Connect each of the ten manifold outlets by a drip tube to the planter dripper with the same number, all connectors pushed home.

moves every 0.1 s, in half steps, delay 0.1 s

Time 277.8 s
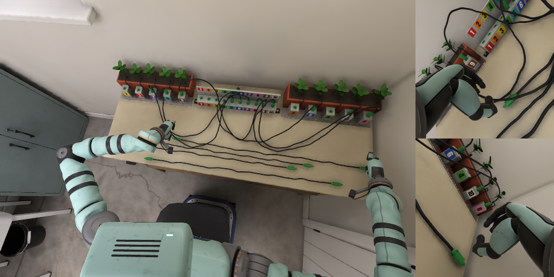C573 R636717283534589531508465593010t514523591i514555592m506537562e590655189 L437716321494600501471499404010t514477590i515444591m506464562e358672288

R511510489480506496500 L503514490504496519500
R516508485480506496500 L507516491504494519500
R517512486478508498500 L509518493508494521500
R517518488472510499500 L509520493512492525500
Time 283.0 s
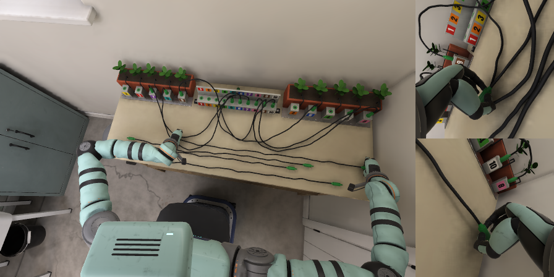C573 R640730281528596508523486596003t515527590i515549591m506537557e591658198 L439730319480597514461506408002t515472590i515451591m506464558e364679290

R489460505528508519500 L499458506498536464500i503513493m500500497
R487456511532510517500 L503452508496536463500
R484452515532510517500t501506498m500501498 L509448511496534461500
R480448520534510519500 L515444516496532457500i503513492m500500498
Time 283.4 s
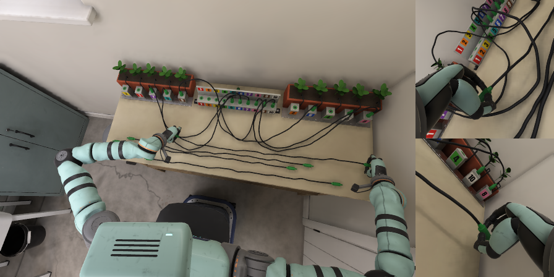C573 R638721284516595528532468589003t515527590i515549591m506537554e590656194 L442720320511599513441517421002t516472590i515451592m506464555e350673282

R476446524536512518500 L518442520496530455500
R471440529539514516500t501507497i501493497 L524438524495528453500
R466438537541514516500t501509496i501491496 L529436529493524453500m500499499e500472502
R466444541537512516500t502510495i502490495 L533442533492518455500e511474513
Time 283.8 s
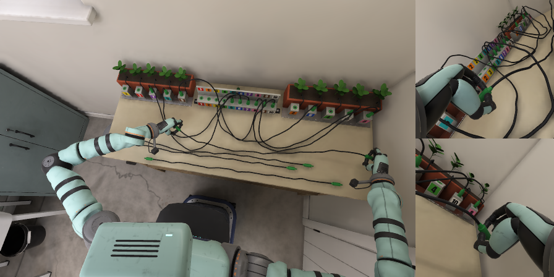C573 R632709292508585552546450573003t515527590i515549591m506538553e590656190 L449707325544590503434535433002t516472590i515451592m506463554e347667279

R468452539535510513500t501512494i502489494 L535452534494512459500
R468458541533512513500t501508496i501493496m500500499 L537458534494506461500
R467460545533512513500t501506498i500495497 L543460536492502461500
R465460553537514516500t502505498 L550466543488496459500
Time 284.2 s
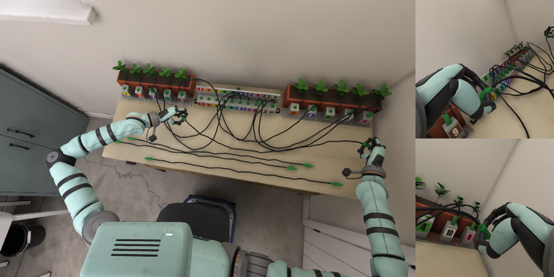C573 R625699302506570571558439554003t514528590i515549591m506538552e591658192 L458697333569572495443550435002t516472590i515451592m506463553e352672283

R462464561542516518500 L557472550484490454500
R466474563540518520500t501505498 L561484550482482454500
R470486559536518524500t501506497e498596544 L560496544480474458500
R477494550532516523500t501505498i501495498 L555504538479470464500
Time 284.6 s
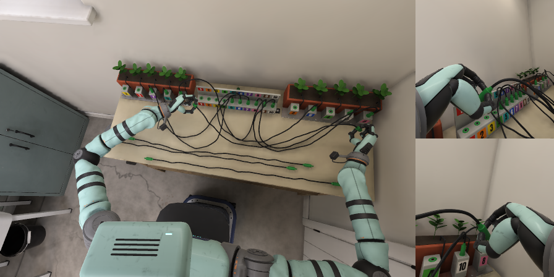C573 R618694317507547588574438527003t515527590i515549591m506538552e591674200 L472693345589546497470554422002t516472590i515451592m506463553e364686289

R482500540526514523500 L545510531481466468500
R485506535522514524500 L536516526481462472500
R487510531520516524500 L532518523478458476500
R489512527518518526500 L528522521478456478500
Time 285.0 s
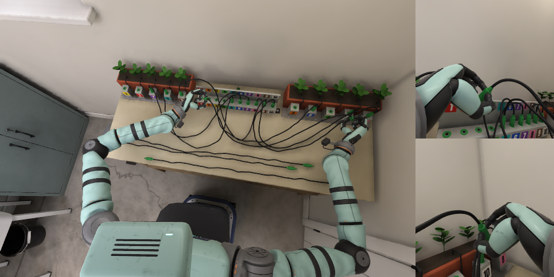C573 R615695326511533594586450508003t515527590i515549591m506538552e588688209 L481696352595526517504544410002t516472590i515451592m506463553e375681295

R494514523516518526500 L526524517478456480500
R494514520514516525500 L523520512478456482500
R494514518512516525500 L519518510477454484500
R497512514511518527500 L518518506479454486500
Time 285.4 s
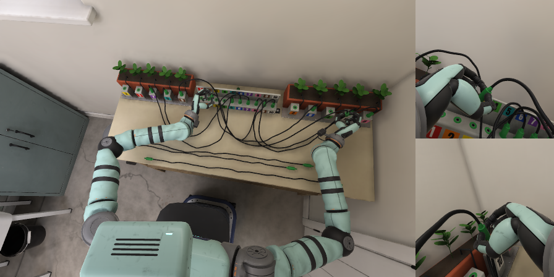C573 R614699331517526595594468492003t515527590i515549591m506538552e584696218 L486702358587519545540525412002t516472590i515451592m506463553e388686297

R497512512509518527500 L516516506479452486500
R497512512507518527500 L514514505479452488500
R497512510505518527500 L512512503479452490500
R497508508504516522500 L508508501483456490500t501486493m500499499
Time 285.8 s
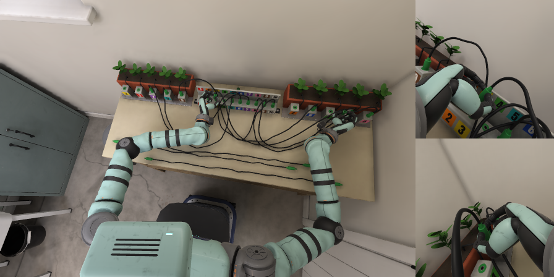C573 R615703334525524594597490477003t515527590i515549592m506538552e580700225 L488706360568521570570507429002t516472590i515451592m506463553e405689296

R497506506504514520500 L506504499487462493500
R498504504502510516500 L504502498488472495500
R496500502501508510500t500506498i501493497 L502500498492480497500
L500496498496488498500
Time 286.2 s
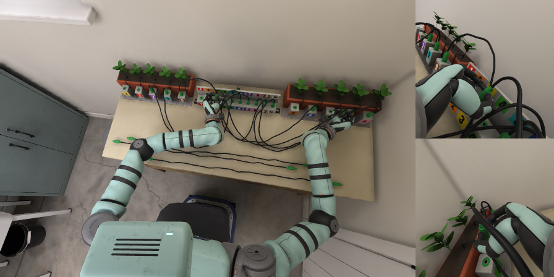C573 R615704335529526592595501470003t515527590i515549592m506538552e578700228 L489708361554525581583499445003t515472590i515451592m506462552e414689295

Le512494501
R498496498500500500500 L498496498500500500500
hold
hold
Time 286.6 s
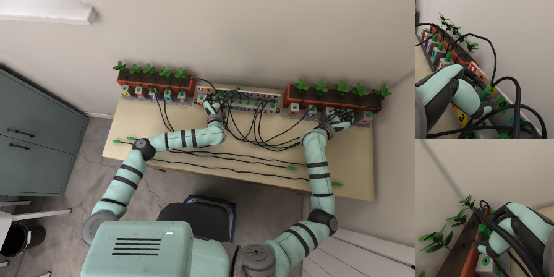C573 R615705335530526592595502468003t515527590i515548592m506538552e578701229 L489708361551526582585498448003t515472590i515451592m506462552e417688295

hold
hold
L498494498
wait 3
R491500509490500503500 L510504501511500495500
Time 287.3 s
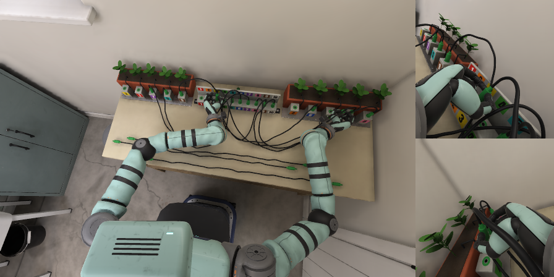C573 R615705335530526592595502468003t515527590i515548592m506538552e578701229 L489708361551526582585498448003t515472590i515451592m506462552e417688295

R486506521479500506500 L522512504519500490500
R485514525475500506500 L528518505521500488500
R484516523477500506500 L526520503521500488500
R486514515483500504500e479504532 L518518500515500491500
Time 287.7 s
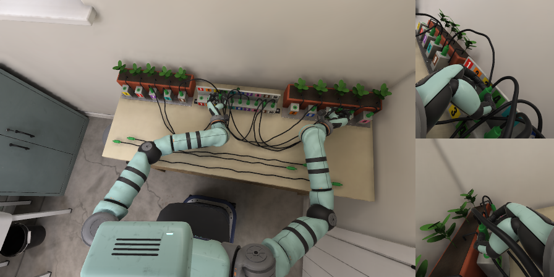C573 R612708340529540587595501468003t515527590i515548592m506538552e576698236 L495711362552511585585499448003t515472590i515451592m506462552e426693290

R491512509490500503500e480512522 L508512497509502495500
R496506504494500501500e486508515 L502506496
L498500498502500500500
hold
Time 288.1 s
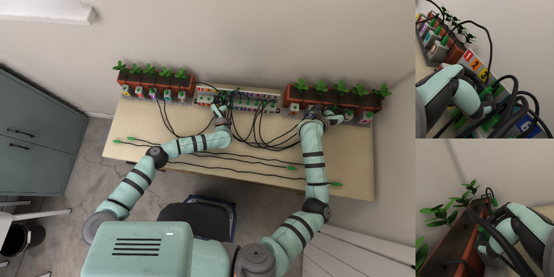C573 R611711342528547584595501468003t515527590i515548592m506538552e573700239 L497714362553505585585500447003t515472590i515451592m506462552e428695288

R498496498
hold
hold
R498502500502500500500 L496502498
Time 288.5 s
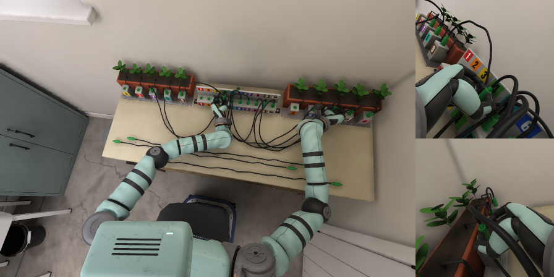C573 R611711342528547584595501468003t515527590i515548592m506538552e573700239 L497713362553504585585500447003t515472590i515451592m506462552e428695288

R498508500502502500500 L498506498
R498508498502502500500 L498508498
R498506498504502498500 L498508498
R498506498506504499500 L498506498498500500500
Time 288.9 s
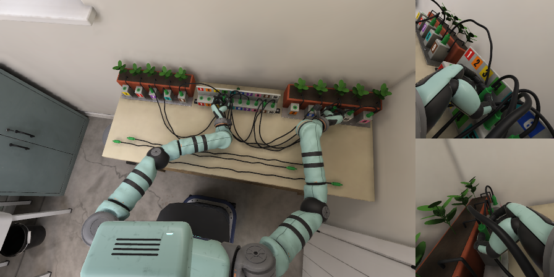C573 R611713342529546584594501467003t515527590i515548592m506538552e573701239 L497715362553504585585500447003t515472590i515451592m506462552e429696288

R498506500508506499500 L498506500494500501500
R498508500506506501500t501508497i502492496 L498508500494500503500
R500510502502504500500t501510496i502491495 L498508500494500503500
R500510502t501511495i502489494 L498510500
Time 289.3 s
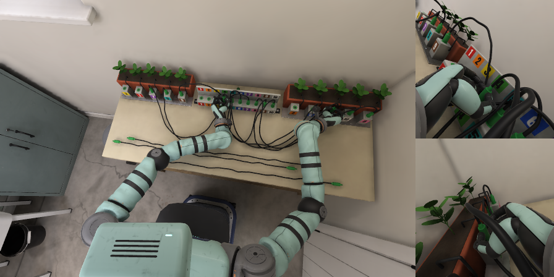C573 R611714341532542585593502464003t515527590i516548592m506538552e571702240 L497716363553507585585500447002t516472590i515451592m506462552e429696287

R498508500t500512494i501488493 L498510500496500502500
R500508500t500513494i502487492
Rt500514494
hold
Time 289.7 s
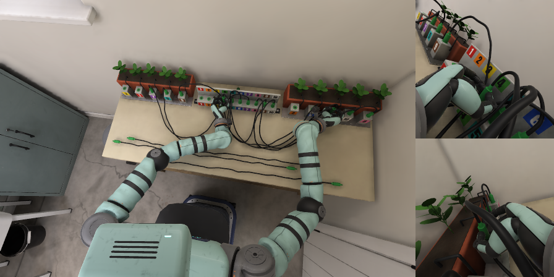C573 R611715341533541585593502463002t516528589i516548592m506538552e571703240 L496717363553510584585499447002t517472590i515451592m506462552e429696287

hold
hold
R498500498m500500501 L498500498
R498496498t500509496i502491494m500499503 L498498498t498491495i502509494m500501502
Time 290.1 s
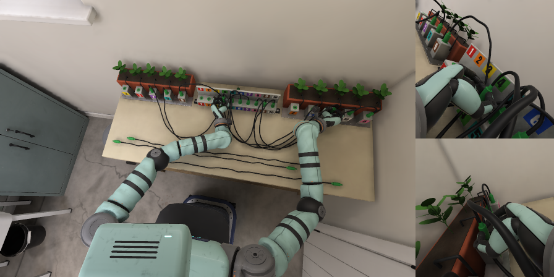C573 R611715341533541585593502463002t516528589i515548592m506538552e571703240 L496717363553510584585499447002t517472590i515451592m506462552e429696288

Rt499501499i500500498m500498506 L498498500t497499499i500500498m500501505
Rt499496501i499507500m500499506 Lt497505500i499494500m500502507
Rt499495501i499508500m499500505 Lt497506501i499493500m500500505
Rt499495501i499507500m499501505 Li499493501m500500505
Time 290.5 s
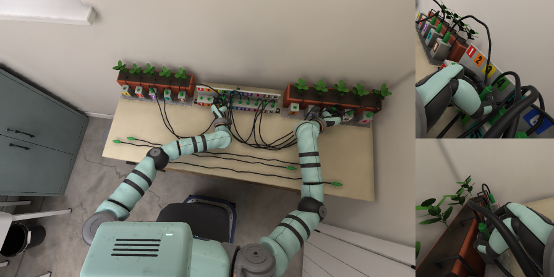C573 R611715341532542585593502463005t515526590i515552591m506536558e571703240 L497717363553511584585499447005t516474590i515449591m506464558e428696288

Lt498504501i499494501m500500504
Rt500499500m500500502
Ri500501501m500500501
Rt500501500i500500501
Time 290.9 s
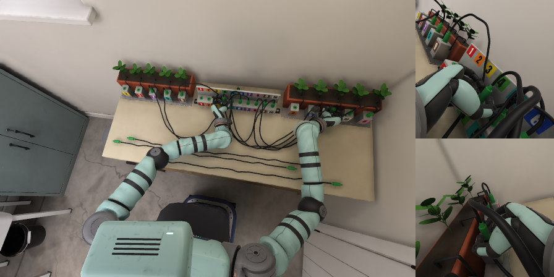C573 R611715341532542585593502463012t515522590i514557591m505537562e571703239 L497717363553511584585499447012t514478591i514443592m506464562e428696288

Ri500499500 Lt499501500
hold
R496490498i500499500 L498492498i500499500
R496480496i500499500 L498482498t499500500i500500501e501486506
R497474494 L496476498i500501500e501484508
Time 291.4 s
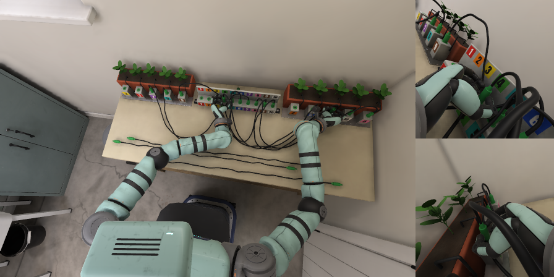C573 R611713341532542585593502463011t515523590i514556592m505537562e572702239 L497716363553511584585499447013t514478591i514442592m506464562e428695289

R497478494 L496480500t500499500
R496486496 L496486500
R498492498 Li500501500
L498496498
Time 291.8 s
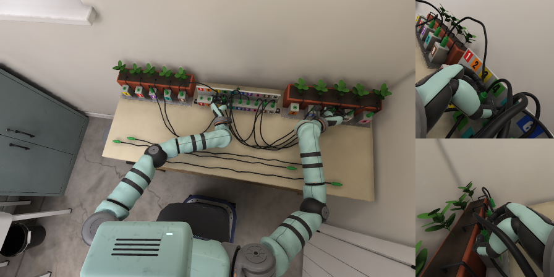C573 R611710341532542585593502463010t515523590i514556592m505537562e572701239 L496714363553511584585499447011t513478591i514443592m506464562e427693290

Lt501499499
Rt500501500 Lt501496500i501505500
Rt500504499i501496499m500500499
Rt500501500i500498500m501500500 Li501505500
Rt500503499i501496499 Lt500498500i500505500
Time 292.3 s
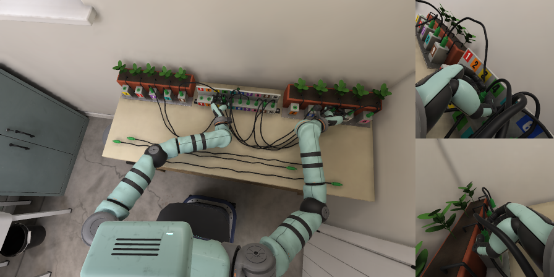C573 R611710341532542585593502463009t515524590i515555591m505537562e572701239 L497714363553511584585499447006t514475590i515447592m506464562e427693289

Rt500508497i501492497m500500498 Lt500498500i500505500
Rt500499500i500499500m499500500 Lt500498500i500505500
Rt500504499i500495499m500500499 Lt500498500i501505500
Rt500496502i499504502m500500502 Lt500497500i501505500
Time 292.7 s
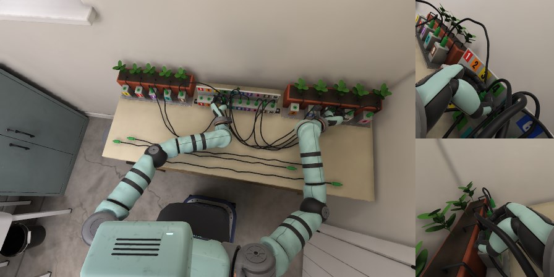C573 R611710341532542585593502463002t515528589i515550590m505537561e572701239 L497714363553511584585499447001t514472591i515453592m506464562e427693289

Rt500498501 Lt500501500i500501500
Lt501494497i501506496m500500499
Lt501488493i502512492m500500497
Lt502483490i503515489
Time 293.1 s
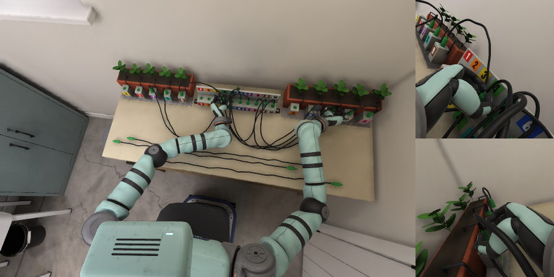C573 R611710341532542585593502463006t515526590i515553592m505537563e572701239 L497714363553511584585499447000t515471590i516456592m506464562e427693289

Lt502485491i503514490m500500497
Lt502485492m500500497
hold
Lm500500497
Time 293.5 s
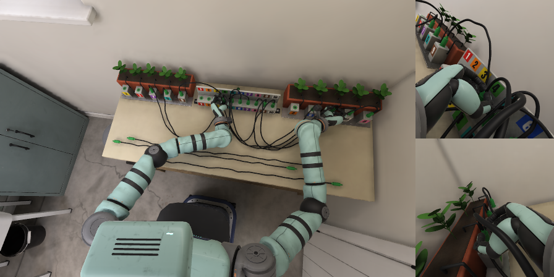C573 R611711341532542585593502463006t515526590i515553592m505537563e572701239 L497714363553511584585499447000t515470590i516456591m506463559e427693289

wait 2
Lm500500498
hold
L498498498
L502500500m500499498
L502506500
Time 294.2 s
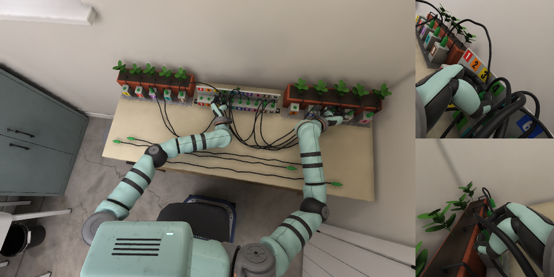C573 R611710341532542585593502463006t515526590i515553592m505537563e572701239 L497714363553510584585499447000t515470590i516456591m506463554e428694289

R498496502 L498514500
L498522502
R499498506 L498528504
L497528506
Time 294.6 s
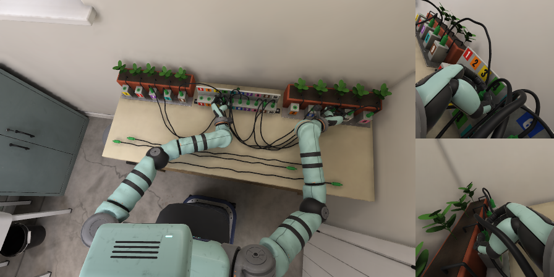C573 R611710340532542585593502463006t515526590i515553592m505537563e572701240 L497715363553510584585500447000t516470589i516457591m506462553e430695288

L495526508
hold
L492518501i503512492
Rt500505500i501495500 L492512499t499488495i502510494m500500501
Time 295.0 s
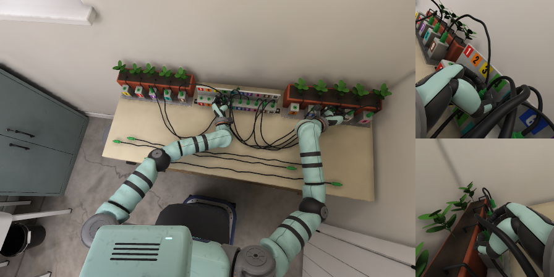C573 R611710341532542585593502463006t515526590i515553592m505537563e572701240 L498716364553510584585500447000t517470589i516457590m506462553e430695287

R496498500 L494502497t498495498i500501498m500501504
R496496498t500505500i501495500 L494494495t498504501i499491501m500501507
R496494496t500498500i500495500 L494492495t497507502i498488501m499501508
Ri500495500 L496490496t497508502i498487501
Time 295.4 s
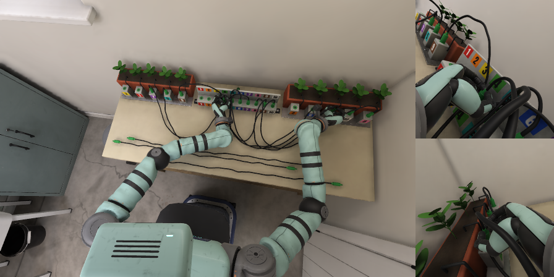C573 R611711341532542585593502463000t515530590i516548592m505537563e572701239 L497716363553511584585499447000t516471589i516453590m506464558e429695288

Rt500502498i500496497m500500499 L497490494i499490501
Rt501509496i502493495m500500497 L497492494t498504500i499493501
R498496496t501513494i502490493 Lt499503500m500500501
R498498500t501510496i501493496m500500497 L496496498
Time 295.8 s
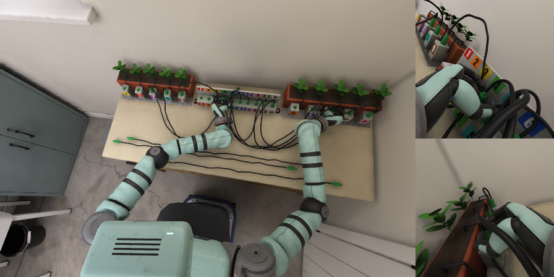C573 R611710341532542585593502463000t515530589i516545591m505537561e572701239 L497715363553511584585499447012t514478591i514442591m505464562e428695288

R498500504t501508497m500500497 Lt500501500
R500506504 Li500500501
R500516502t501509496i502493496m500500497 L498498502t501499500i500501500
R498524502t501510495i502491495 L500498504i500502500
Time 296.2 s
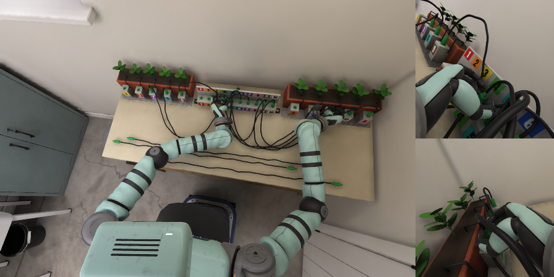C573 R611711342533541585593502463000t515531589i516545590m505537558e571702240 L497715363553510584585499447013t513479591i514441592m505464562e428695288

R500530504t501512494i501490494m500500497 L502498504i500502500
R504530504t500513494i499489494 Lt500499500i500502500
R506534505i501488494m500500498 L504500504t500499500
R506534501m500501498 Lt500498500
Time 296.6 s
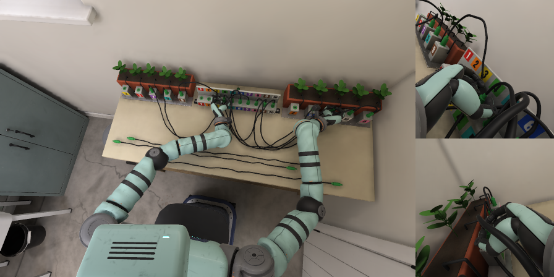C573 R611712342533541585593502464000t516532588i517544589m505537555e570702241 L496714363553510584585499447011t514478591i514444592m505464562e429695288

R504534498 Li500501500
R500526496t500511496i501491496m500501500 L504500502
R500514496t500504499i500499499m500499504 L504500498i500501500
R500506496t499495502i498508502m500498507 L504500496t501500499
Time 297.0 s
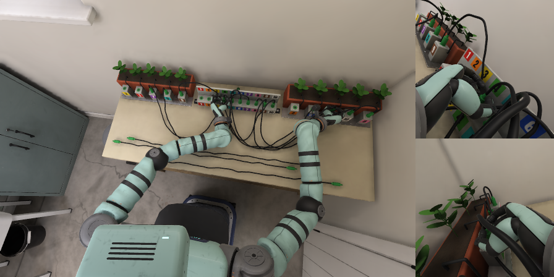C573 R611712342533541585593502464000t516532588i517544589m505538553e571702241 L496715363553510584585499447009t514476591i514444592m505464562e429695288

R500500496t499492503i498511503m500500505
R498498496t498490503i498512503m500500505 L500496496
R497494494t497491502i498508502m500501504
R497490494t498496500i499502500m500500503 L496494496i500501499
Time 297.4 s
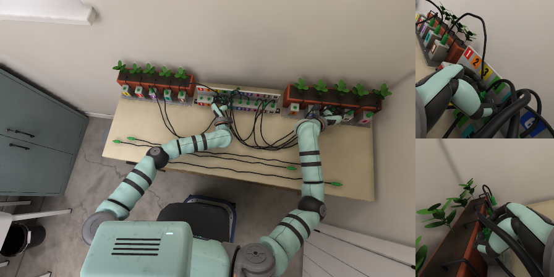C573 R611712342532542585593502463009t515524591i515555592m505537560e571702240 L497715363553511584585499447009t515476590i514445592m505464562e428695288

Rt500500499
Rt500502500 Lt500501501
Rt501502500i500499500
Li500500501
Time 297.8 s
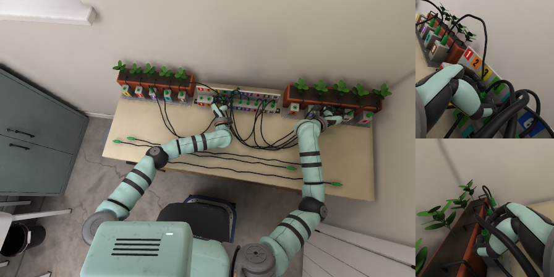C573 R611712341532542585593502463010t515523591i514556592m505537562e571702240 L497715363553511584585499447009t514477591i515445592m505464562e428695288

Lt499501501
hold
L496498498
hold
Li500500499
Lt500500499
hold
R496496498
R496494496
R496492496
R496492496
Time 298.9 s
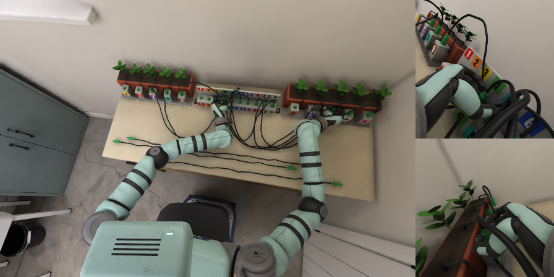C573 R611711341532542585593502463010t515523591i514556592m505537562e572702239 L497715363553511584585499447009t514477590i515445591m505464562e428695288

R496494496
hold
hold
Rt500501500i500497500
Rt500504500i501495500
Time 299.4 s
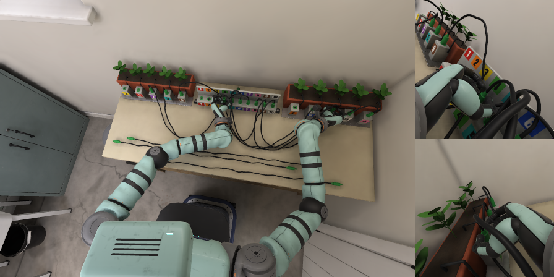C573 R611711341532542585593502463009t515524591i514555592m505537562e572702239 L497715363553511584585499447009t514477590i515445591m505464562e428695288

Ri501495500
Ri501495500 Lt500499500
Rt500502500i500495500
Rt500502500i500495500
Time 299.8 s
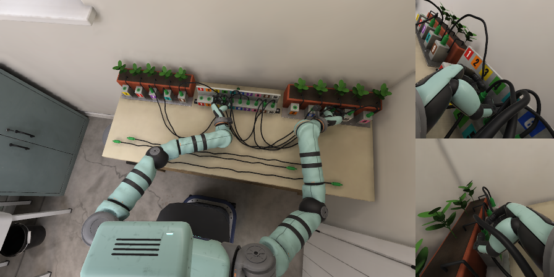C573 R611711341532542585593502463003t515527591i515549592m505537562e572702239 L497715363553511584585499447009t514476590i515445591m505464562e428695288

Rt500502500i501495500
Rt500500499i501497498
Rt501507496i502492495m500500498
Rt501512494i502487492m500500497
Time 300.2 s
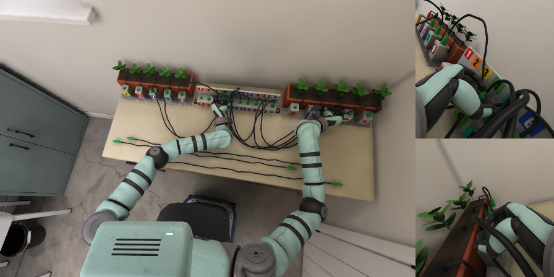C573 R611711341532542585593502463001t515528590i516547592m505537562e572702239 L497715363553511584585499447009t515476590i515445591m505464562e428695288

Rt501512494
Rt501508496i501492495m500500497 Lt500501500i500500501
Rt500507497i500493496m500500497
hold
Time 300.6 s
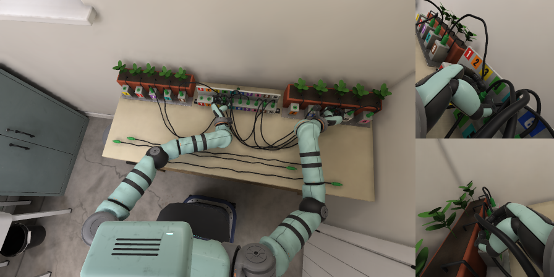C573 R611711341532542585593502463000t515530590i516544591m506537559e572702239 L497715363553511584585499447009t515476590i515445592m505464562e428695288

Rt501509496i502492495m500500497
Rt501510495i502490494
Rt501512494i502489493m500500498 Li500500499
Rt502513493i503487492m500500498
Rt502514492i503486491
R498498500m500501498
R500504504t502515492
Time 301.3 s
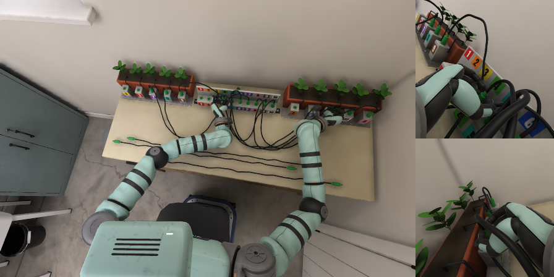C573 R611711341532542585593502463000t515530590i516544591m506537554e572702239 L497715363553511584585499447009t515477590i515445591m505464562e428695288

R500512504
R498524502
R498532504e493508505
R500540504e491508505
